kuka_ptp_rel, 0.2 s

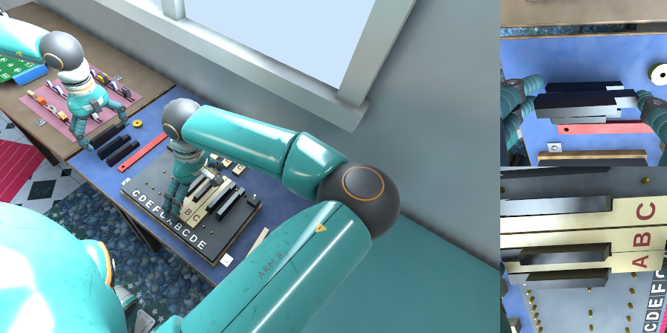R joints 122 45 -85 115 97 -80 -84, 398 -11 48, -1 -1 -100, -100 0 1, 126, tips 0 -86 139, 12 84 140, -12 85 140. L joints 98 98 -70 134 -83 81 55, 378 291 57, -1 1 -100, 100 -8 -1, 92, tips 0 59 145, 12 -47 147, -12 -53 146. Torso joints 377. Base. Camera 188 -275 619, 50 29 -82, 59 -81 7

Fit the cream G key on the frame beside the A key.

R: PTP_REL {A1 0.72, A2 1.67, A3 0.69, A4 1.28, A5 1.18, A6 -0.65, A7 -0.48}
R: SET_thumb({thumb_x 0.0, thumb_y -2.0, thumb_z -1.1})
R: SET_index({index_x 0.0, index_y 0.8, index_z -1.0})
R: SET_middle({middle_x 0.0, middle_y 1.3, middle_z -1.0})
L: PTP_REL {A1 6.14, A2 -9.10, A3 0.40, A4 -1.34, A5 2.22, A6 4.57, A7 8.39}
L: GRIP(76.8)
L: SET_middle({middle_x 0.0, middle_y -1.0, middle_z 0.0})
